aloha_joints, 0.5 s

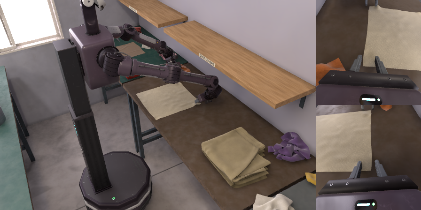R joints 70 19 -113 26 -43 59 25, 615 -164 24, -4 69 -72, 100 3 -3, 40. L joints 74 20 -126 36 -16 58 -128, 621 134 24, -5 -70 -72, -100 3 3, 40. Torso joints 765. Base. Camera -275 -1491 1176, 33 73 -59, 89 -45 -7
[1.294, 0.350, -2.206, 0.635, -0.276, 1.011, -2.238, 0.36, 1.230, 0.323, -1.974, 0.452, -0.746, 1.023, 0.439, 0.36, 0.765, 0.000, 0.000, 0.000]

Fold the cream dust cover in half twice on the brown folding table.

[1.250, 0.299, -2.212, 0.534, -0.254, 1.048, -2.227, 0.36, 1.200, 0.273, -2.018, 0.369, -0.686, 1.072, 0.479, 0.36, 0.764, 0.000, 0.000, 0.000]
